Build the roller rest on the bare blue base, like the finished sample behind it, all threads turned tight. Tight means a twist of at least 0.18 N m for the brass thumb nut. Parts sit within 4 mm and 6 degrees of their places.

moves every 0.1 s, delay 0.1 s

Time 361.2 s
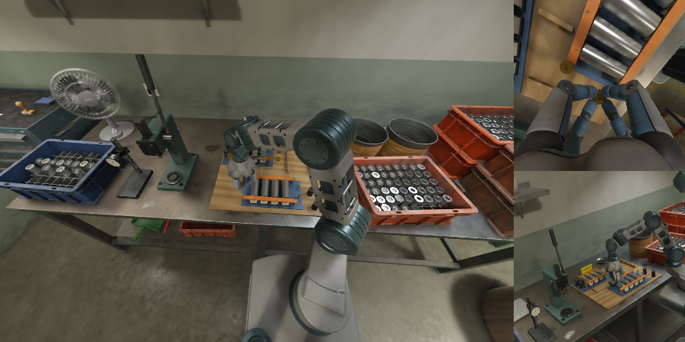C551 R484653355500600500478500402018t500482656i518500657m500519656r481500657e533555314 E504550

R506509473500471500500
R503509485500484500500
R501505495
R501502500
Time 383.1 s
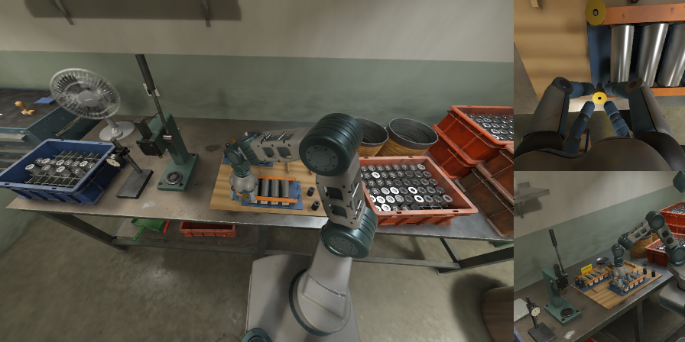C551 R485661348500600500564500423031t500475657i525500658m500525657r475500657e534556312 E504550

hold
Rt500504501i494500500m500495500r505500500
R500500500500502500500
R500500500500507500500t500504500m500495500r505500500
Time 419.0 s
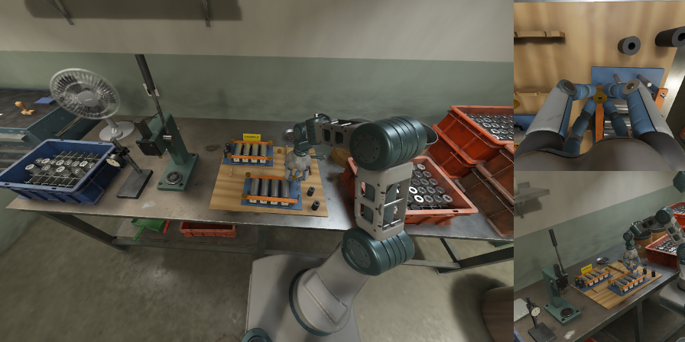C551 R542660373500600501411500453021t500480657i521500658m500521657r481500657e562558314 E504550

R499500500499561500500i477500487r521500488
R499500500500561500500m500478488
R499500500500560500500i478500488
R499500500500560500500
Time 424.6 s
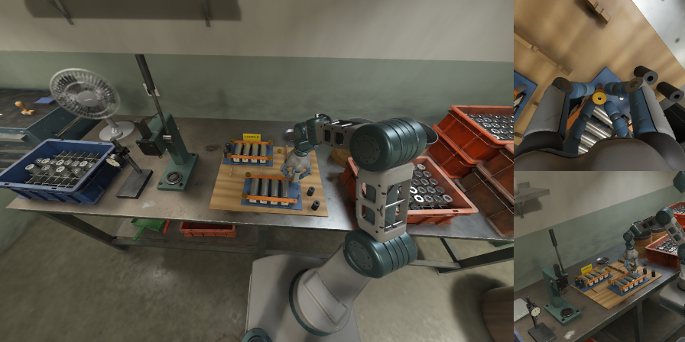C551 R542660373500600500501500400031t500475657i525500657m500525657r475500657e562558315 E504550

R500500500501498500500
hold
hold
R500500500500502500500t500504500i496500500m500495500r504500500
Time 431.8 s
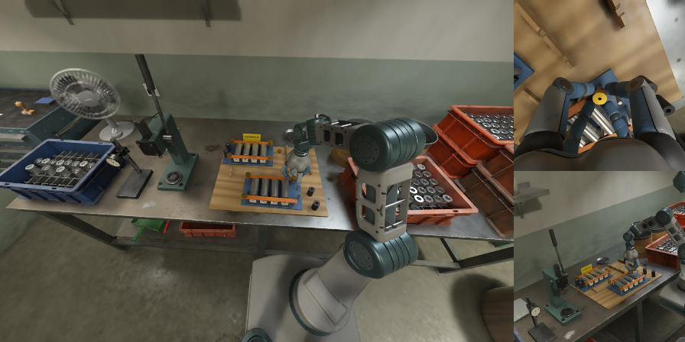C551 R542661373500600500508500400030t500475657i525500657m500525657r475500657e563558314 E504550

R500500499500527500500t500505500
R500500500500548500500t500505500i496500500m500496500r505500500
R500500500500558500500t500505500i496500500m500496500r505500500e500501500
R500500500500560500500t500500499m500501500r501500500
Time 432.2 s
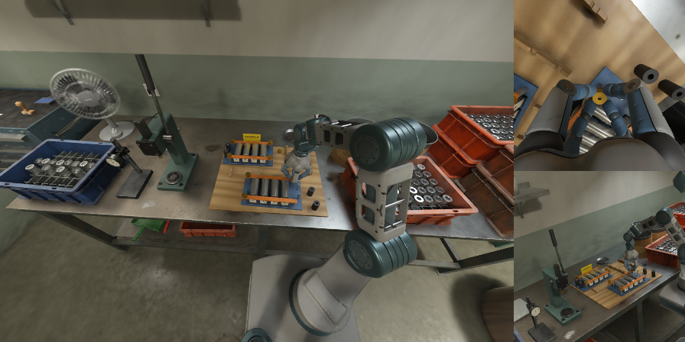C551 R542661373500600501460501408022t500481658i521500657m500521658r480500658e562558314 E504550

R500500500500561500500t500504497i495500497m500494497r505500497
R500500500500561501500t500510494i487500493m500486492r514500492
R500500500500560501500t500515493i480500489m500478489r522500488
R500499500500560500500t500515493i479500489m500478489r522500488
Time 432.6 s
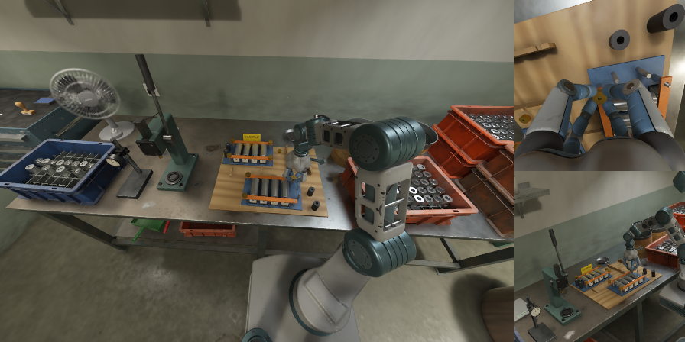C551 R542661373500600500407500463020t500481657i520500657m500521657r481500657e562558314 E504550

R499499500500561500500
R499499500500561500500m500479488
R499499501500560501500e501501500
R499499501500560501500
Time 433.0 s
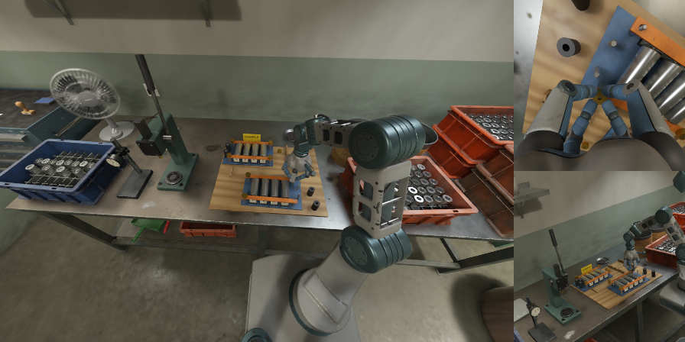C551 R542661373501600500413500549019t500482657i519500656m500520657r482500657e561557315 E504550

R499499501500560501500
R499499501500561500500
R499499501500561500500
R500499501501560500500
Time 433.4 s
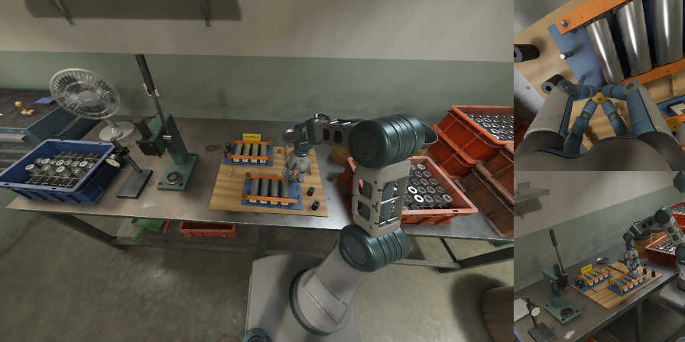C551 R542661373500600500494500600018t500482657i519500656m500519657r482500657e561556316 E504550

R500499501501560500500
R500499501501561500500
R500499501501561501500e501500500
R500499502500561501500
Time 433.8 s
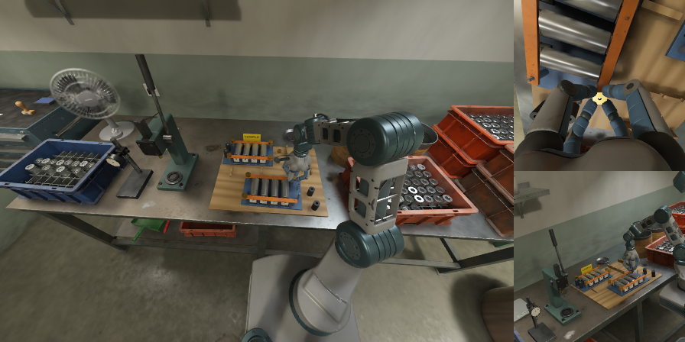C551 R542661373501600500566500575018t500482657i519500656m500519657r482500657e560555316 E504550

R500499501500560501500
R500499501500560500500
R500499501501561500500
R500499501501561500500
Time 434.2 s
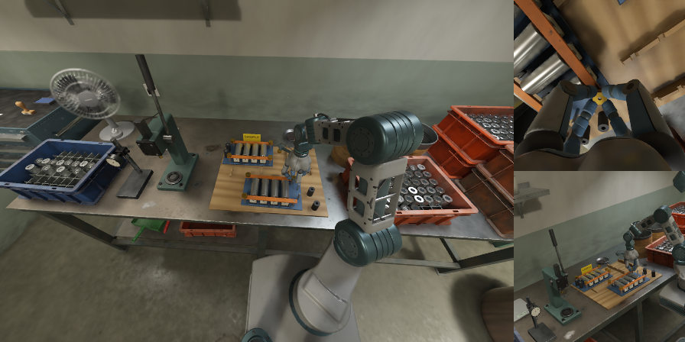C551 R542661373500600500599500485018t500482657i519500656m500520657r482500657e559555316 E504550

R500499501500561500500
R501499501500556500500e499500500
R501499501500536500500
hold
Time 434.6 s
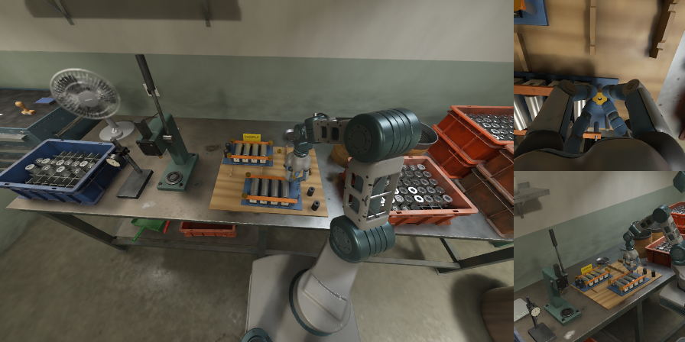C551 R542661373500600500556500417018t500482657i519500656m500520657r482500657e559554316 E504550

hold
hold
Rt500507497i490500495m500489495r511500495
R501498500500498499500t500501500i501500500m500501500r501500500
R501498500500497499500t500498500i502500500m500502500r498500500
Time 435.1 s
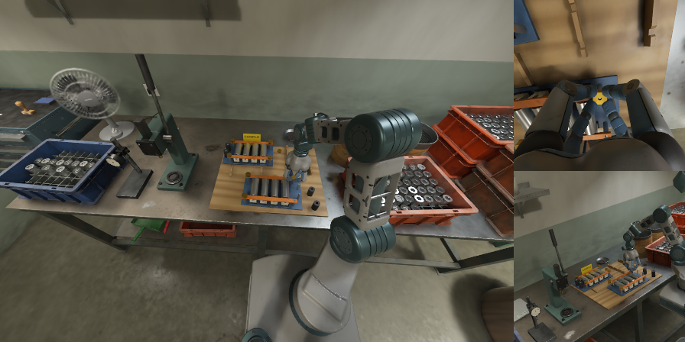C551 R542661373500600500552500415020t500481657i520500657m500520657r481500657e558554316 E504550

R501499500500492500500t500496500i504500500m500504500r496500500
R501500500500473500500t500496499
R500500500500452500500i502500500r498500499
R500500499500442500500m500500499
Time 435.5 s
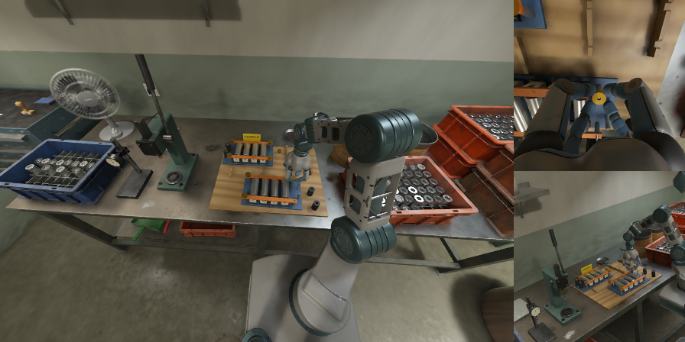C551 R542661373500600500580500441028t500477657i523500657m500524657r477500657e559554316 E504550

R500500499500440500500
R500500500500440500500t500499500m500499500r499500500
R500500500500440500500t500498501i501500501m500501501
R500500500500440499500r498500501
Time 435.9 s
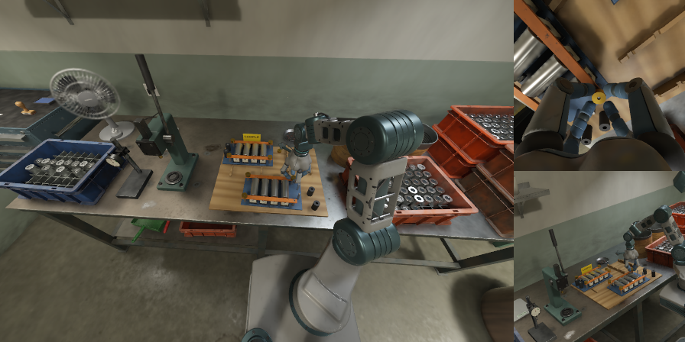C551 R542661373500600500597500524028t500476657i523500657m500523657r476500657e560555316 E504550

R500500500500440499500i502500501m500502501e504504499
R500500500500440500500i501500500
R501500499500440500500
R500500500500440500500
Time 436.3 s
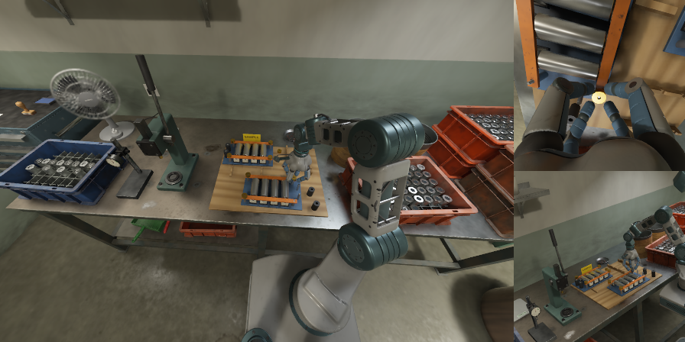C551 R542661373500600501543499591031t500475657i525500657m500525657r475500658e561556315 E504550

R499500500500440499500
R500500500500440499500
R500500500499440500500
R500500500499440500500
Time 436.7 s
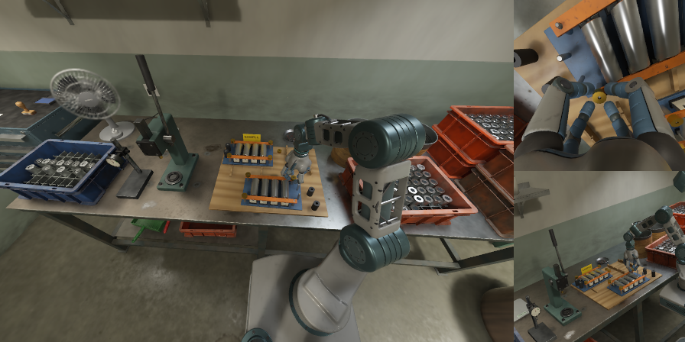C551 R542661373500600501467499594031t500475657i525500657m500525658r475500658e561556315 E504550

R500500500500440500500
R500500500500440499500
R500500500500440499500e502505498
R500500500500440500500
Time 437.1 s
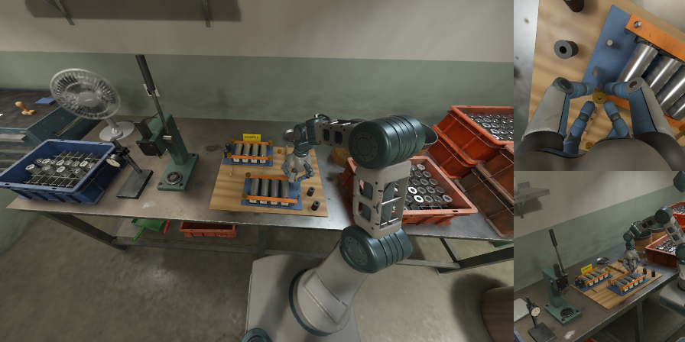C551 R542661373500600500403500524031t500475657i525500657m500525658r475500658e562558315 E504550

R500500500500440500500
R499500500500440500500
R499500500500440500500
R501499500500440500500
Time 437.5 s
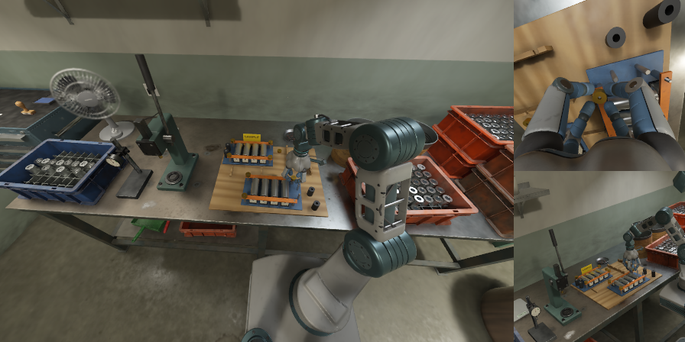C551 R542661373500600500414500449031t500475657i525500657m500525658r475500658e562558315 E504550

R501500500500440500500
R500500500500440500500
R500500500501444500500
R500500500501464500500
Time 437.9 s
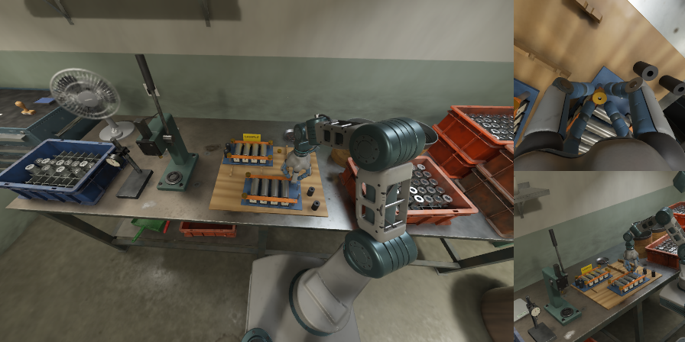C551 R542661373500600500485500401031t500475657i525500657m500525658r475500658e562558315 E504550

hold
R500500500500498500500
hold
hold
R500500500500502500500t500505500i495500500m500495500r505500500
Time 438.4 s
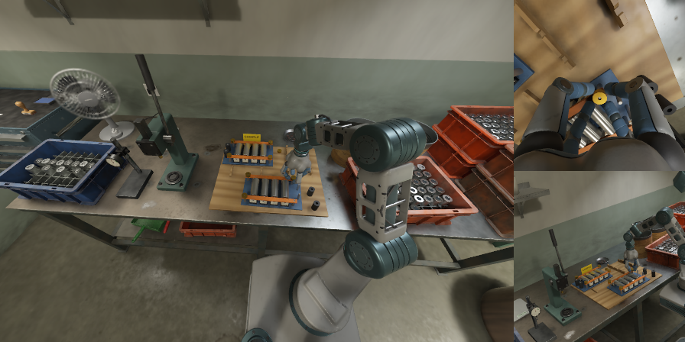C551 R542661373500600500506500400031t500475657i525500657m500525658r475500658e563558314 E504550

R500500500500507500500
R500500500500526500500t500505500m500495500r506500500
R500500500500545500500t500505500i495500500m500495500r506500500e500502500
R500500500500554500500t500505500i495500500m500499500r503500500
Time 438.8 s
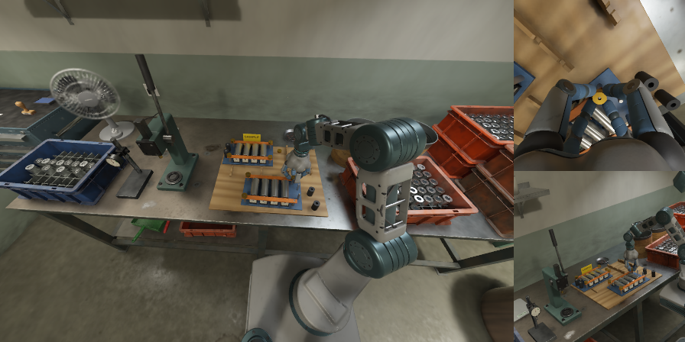C551 R542661373500600500480500402022t500480658i521500658m500521658r479500658e563558314 E504550

R501500500500556500500t500503498i495500497m500494497r505500497
R500501500500557500500t500508495i486500493m500485492r514500492
R500500500500557500500t500513492i479500488m500477487r522500487
R500499500500556500500t500514492i478500487m500477487r523500487
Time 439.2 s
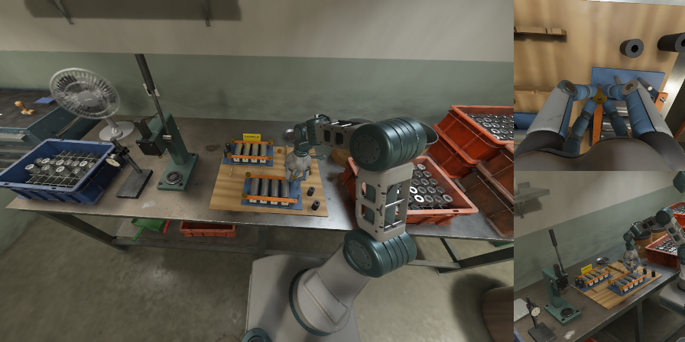C551 R542661373500600500415501448020t500481657i519500657m500520657r481500657e562558315 E504550

R500499500500556501500r522500488
R500499500500556501500t500513493i479500488m500478488
R500499500500557500500e501501500
R499499501500557500500
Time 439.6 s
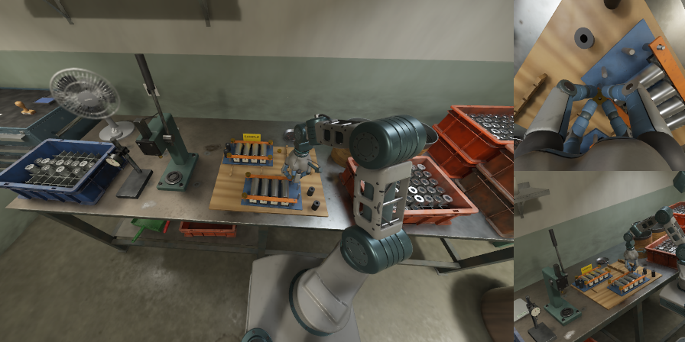C551 R542661373500600500404500528018t500482656i519500657m500519657r481500657e562557315 E504550

R500499501500556500500
R500499501500556500500
R500499501500557500500
R500499501501557500500
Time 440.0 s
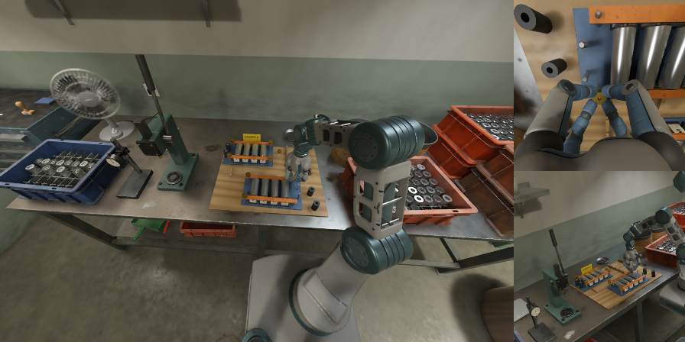C551 R542661373500600500446500584018t500482656i519500657m500519657r481500657e562557315 E504550

R500499501500556500500
R500499501500556500500
R500499501500557500500
R500499501501557500500
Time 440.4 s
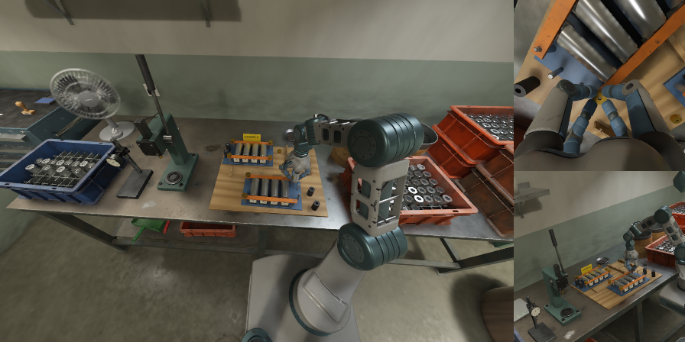C551 R542661373500600500536500593018t500482656i519500657m500519657r481500657e560556316 E504550

R500499501501557500500e500500499
R500499501501557500500
R501499501500553501500
R501499501500536501500
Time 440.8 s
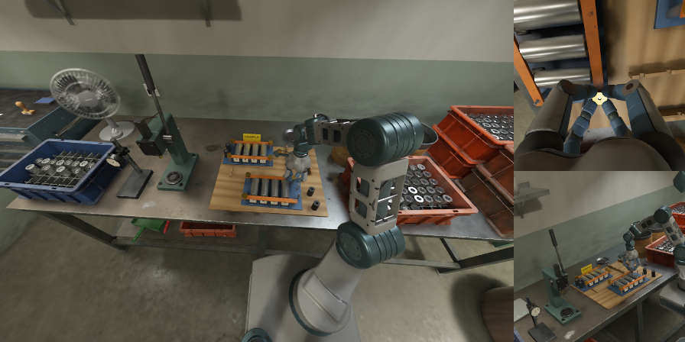C551 R542661373500600500593500537018t500482656i519500657m500519657r481500657e560555316 E504550

R501498501500518500500
hold
hold
hold
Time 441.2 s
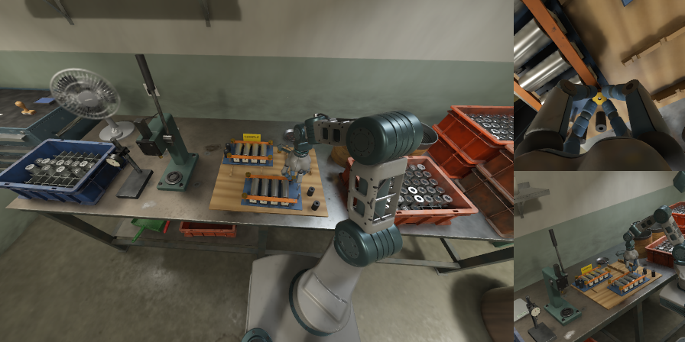C551 R542661373500600500599500513018t500482656i519500657m500519657r481500657e560555316 E504550

R500499501501513500500
R500499501501525500500
R501498501500530500500
R501499501500529500500
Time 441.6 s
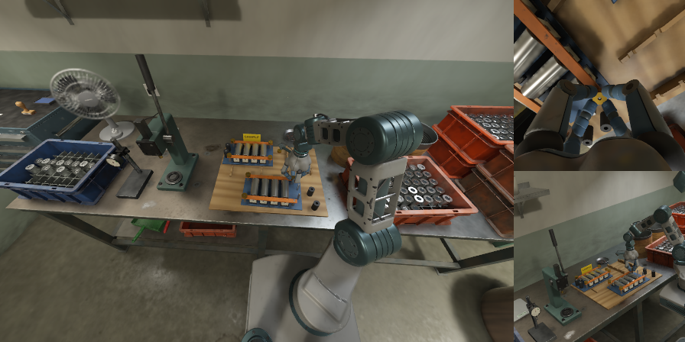C551 R542661373500600500600500491019t500482656i519500657m500519657r481500657e559555316 E504550

R501499501500521500500
R501498500500513500500
hold
hold
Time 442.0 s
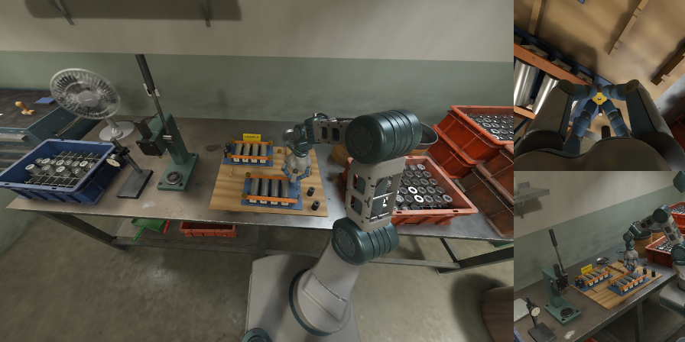C551 R542661373500600500594500466019t500482656i519500657m500519657r481500657e559555316 E504550

hold
hold
R500499500501510500500
R500499501501518500500
R500499501500521500500
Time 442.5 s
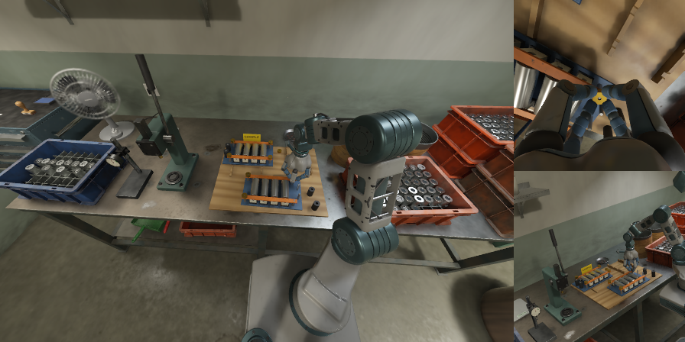C551 R542661373500600500592500461019t500482656i519500657m500519657r481500657e559555316 E504550

R500499501500522500500
R500499500500522500500
R500499500500521500500e502501499
R500499500500516500500
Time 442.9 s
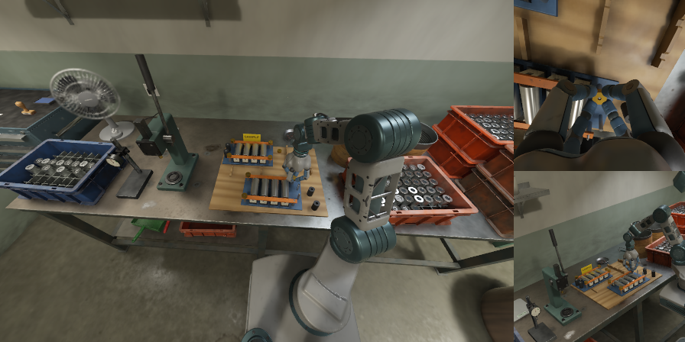C551 R542661373500600500575500434020t500482656i519500657m500520657r481500657e559554316 E504550

R500499499500511500500t500512494r524501486
R500499499500506500500
hold
hold
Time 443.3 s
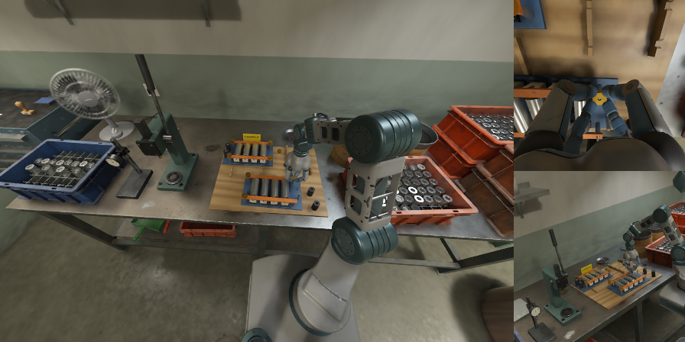C551 R542661373500600500566500425020t500482656i519500657m500521658r480500658e559555316 E504550

Rt500506497i489500495m500488494r513500494
R500498499t500501500i499500500m500501500r500500501
Rt500498500i502500500m500502500r498500500
Rt500496500i504500500m500504500r496500500
Ri503500499
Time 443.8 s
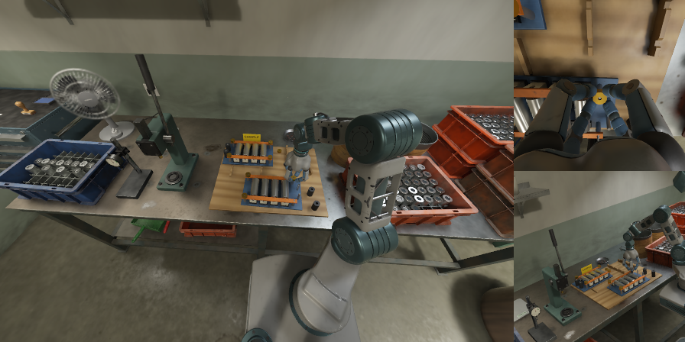C551 R542661373500600500565500424025t500479657i522500657m500523658r478500658e559554316 E504550

hold
Rt500498500i502500500r498500500
hold
Rt500498501
hold
R500500500500498500500
R500500500500488500500t500499500i501500500r500500499
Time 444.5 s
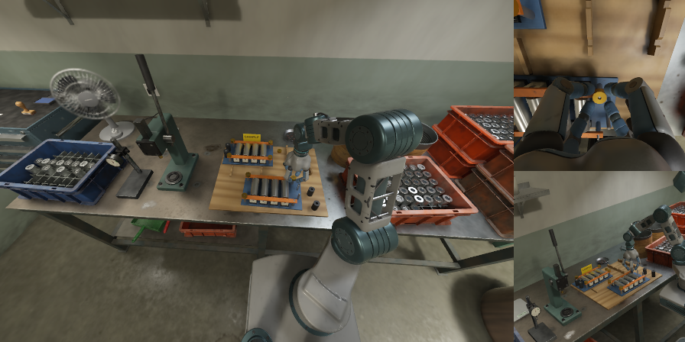C551 R542661373500600500565500424031t500475657i524500657m500525658r475500658e559554316 E504550

R500500500500476500500
R500500500500471500500
R500500500500472500500
R500500500500482500500
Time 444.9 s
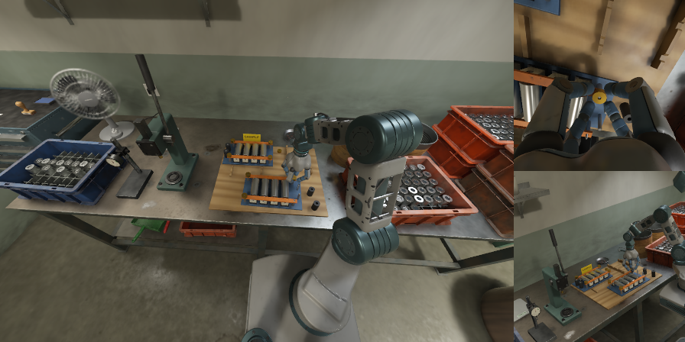C551 R542661373500600500584500446032t500474657i525500657m500526658r475500657e559555316 E504550

hold
hold
hold
R500501500500500500500t500505500i496500500m500494499r504500500
hold
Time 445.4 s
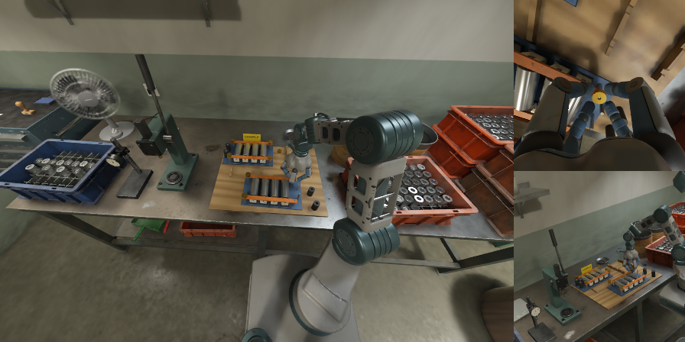C551 R542661373500600500592500460032t500474657i525500657m500526658r475500657e559555316 E504550

R500501500r504500500
Rt500505500i496500500m500495500r504500500
Rt500505500i496500500m500501500r504500500
Rt500500501i496500500r502500500
R500501500500501500500t500503498i496500498m500494497r505500498
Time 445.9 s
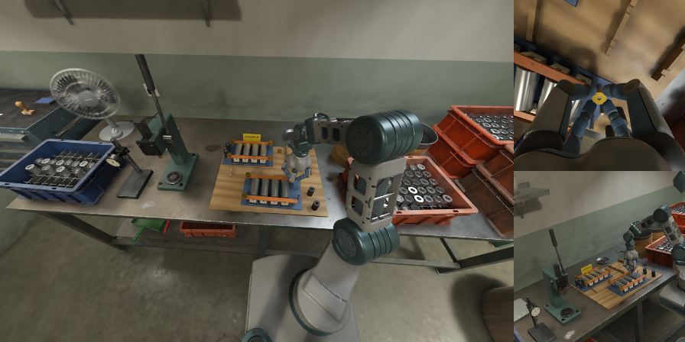C551 R542661373500600500592500460021t500481658i520500658m500521658r479500658e559555316 E504550

R501501500500507500500t500510495i486500493m500482492r515500492
R501501500500514500500t500517491i476500486m500474486r525500485
R500500500500518500500t500519490i473500484m500472484r528500483
R500500500500519500500t500518490i474500484r527500484
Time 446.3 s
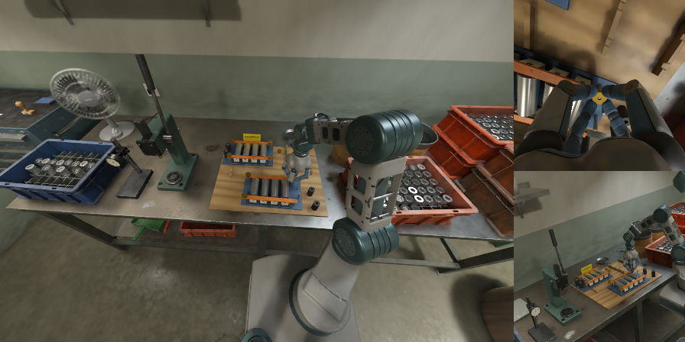C551 R542661373500600500586500448018t500482657i519500657m500519657r481500657e559555316 E504550

R500500500500519500500
R500500500500518500500
R501500500500515500500
R501500500500511500500
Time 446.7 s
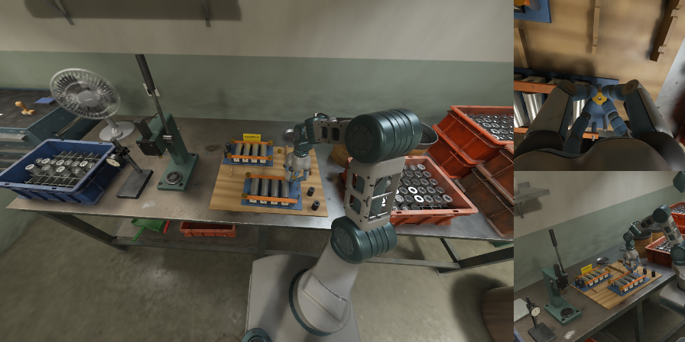C551 R542661373500600500571500429019t500482657i519500657m500520657r481500657e559554316 E504550

hold
hold
hold
R500499500t500513493i480500489m500479489r521500489
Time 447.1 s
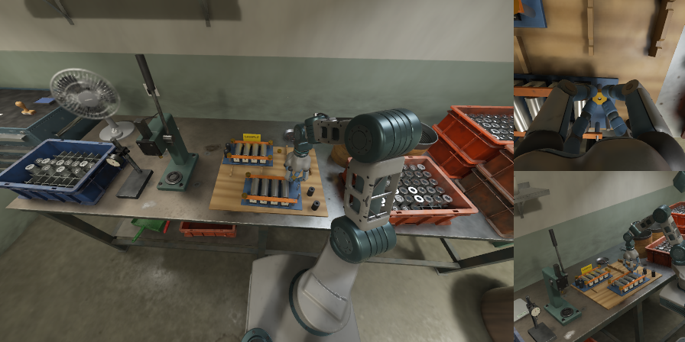C551 R542661373500600500567500426019t500482657i519500657m500519657r481500657e559554316 E504550

Rt500505498i493500497m500493497r507500497
Rt500499500i501500500m500501500r499500500
Rt500497500i503500500m500503500r497500500
R500499500500502500500t500496500i504500500m500504500r496500500
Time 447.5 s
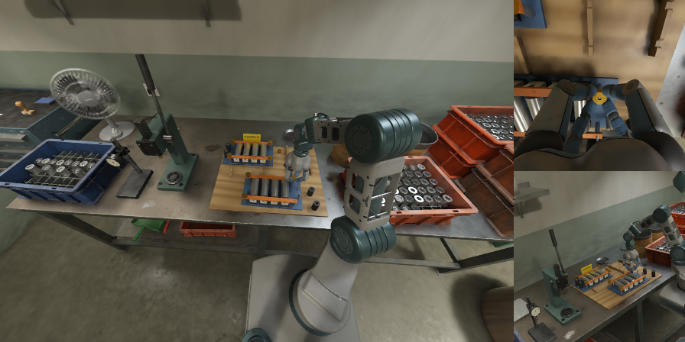C551 R542661373500600500566500425023t500480657i521500657m500522658r478500658e559554316 E504550

hold
Rt500498500
R500500500t500498500i502500500
Rt500498500m500501500r499500500
Rr499500500
R500498501500499500500i501500500
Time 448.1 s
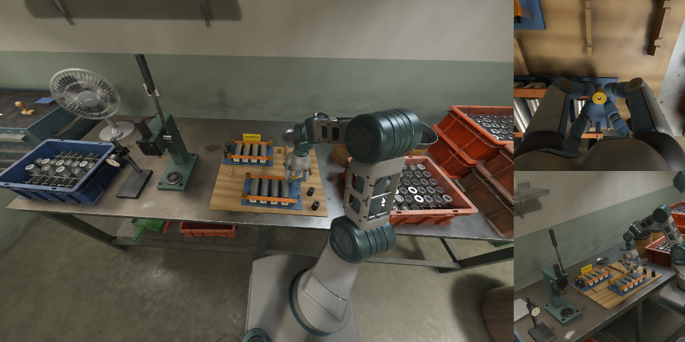C551 R542661373500600500565500424030t500475657i524500657m500525657r476500657e559554316 E504550

R499489504500496500500
R498480510500492500500
R495483526500484500500
R492491542500475499500
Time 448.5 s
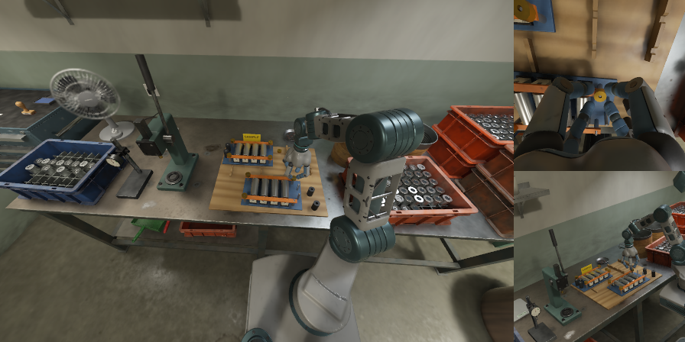C550 R542655377500600500572500430031t500475657i525500657m500525658r475500657e559554316 E504550

R490498549500470499500
R490500546500469500500
R492500543500469500500e491524533
R492500542501468500500
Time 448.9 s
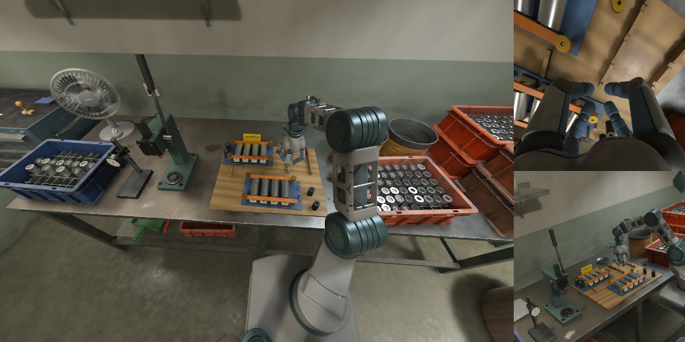C551 R537654398500600499596500472031t500475657i525500657m500525658r475500657e553563333 E504550

R492500541501468500500
R491500540501468500500
R491500541501468500500
R492501543501468500500
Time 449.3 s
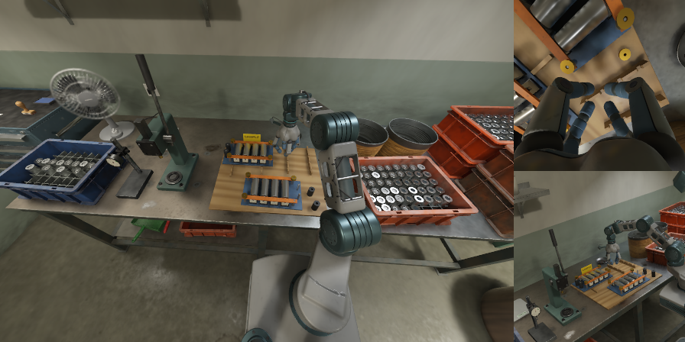C551 R534654413500600500599500514031t500475657i525500657m500525658r475500657e549571343 E504550

R492505542501471500500
R492510540501474500500
R493517532501477500500
R495527520501481499500
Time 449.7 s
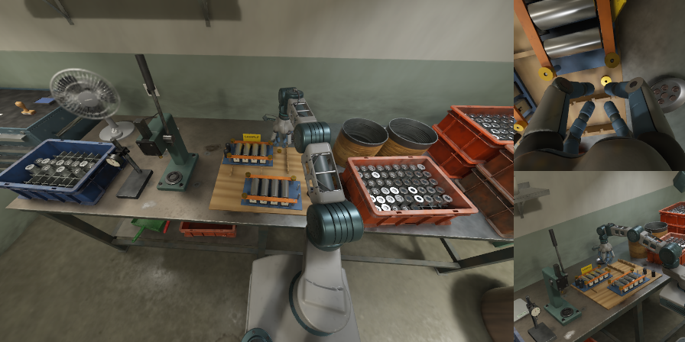C551 R531657430500600500585500553031t500475657i525500657m500525658r475500657e542589357 E504550

R498526510501487499500
R500515505501494500500
R500505503
R499501501
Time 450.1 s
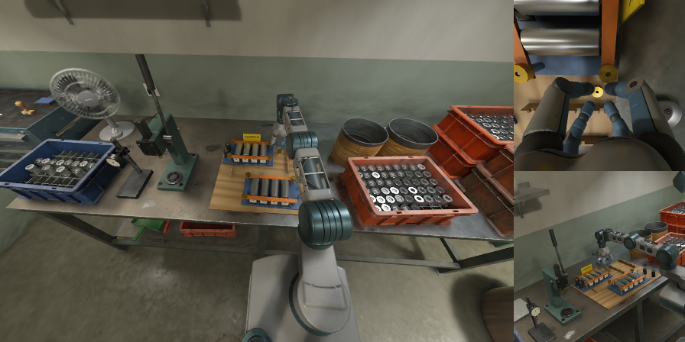C551 R530666434500600500576500565031t500475657i525500657m500525658r475500657e537602362 E504550

hold
R501500500
hold
hold
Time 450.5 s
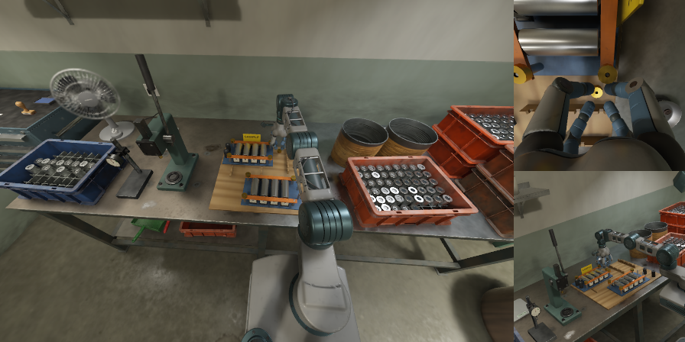C551 R530666434500600500576500565031t500475657i525500657m500525658r475500657e537602362 E504550

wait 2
R503508497
R505516495
R505517496
R501514498
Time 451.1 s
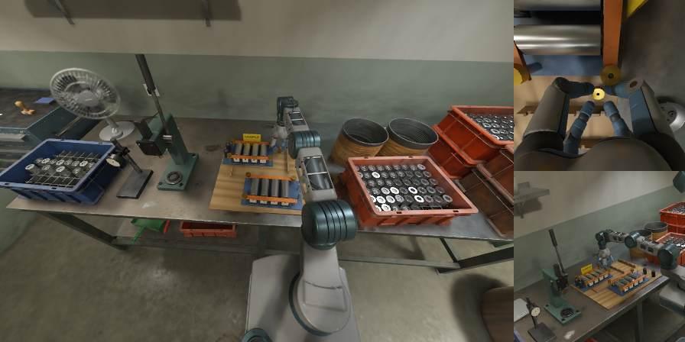C551 R532670433500600500576500565031t500475657i525500657m500525658r475500657e540600361 E504550

R499508499
hold
hold
hold
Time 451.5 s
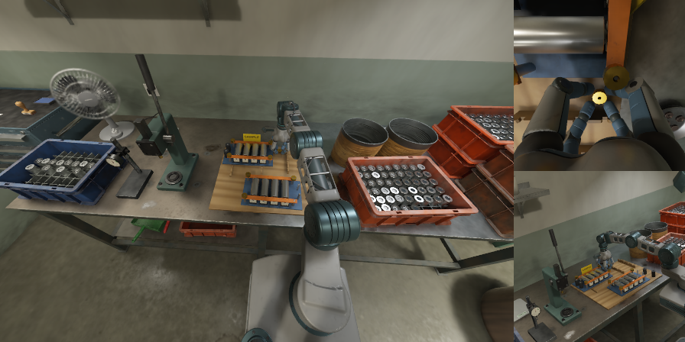C551 R532673433500600500576500565031t500475657i525500657m500525658r475500657e540600361 E504550

Rt500505500i495500500m500495500r505500500
hold
Rm500495500r505500500
Rt500505500i495500500m500495500r505500500
Rt500501500i499500500m500499500r501500500
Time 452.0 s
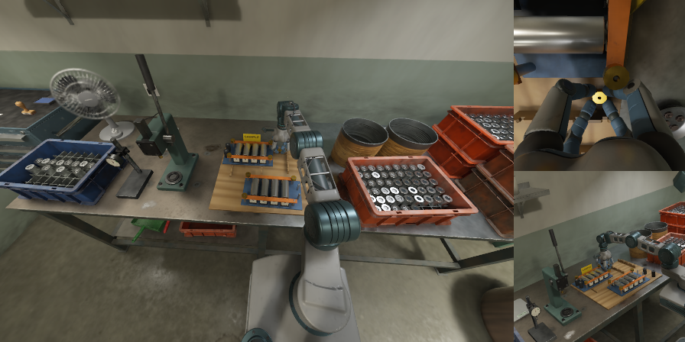C551 R532673433500600500576500565023t500479657i521500657m500521658r479500658e540600361 E504550

Rt500506497i491500495m500490495r509500495
Rt500511494i483500491m500482490r517500491
Rt500514492i478500487m500477487r523500487
R500498500r521500488
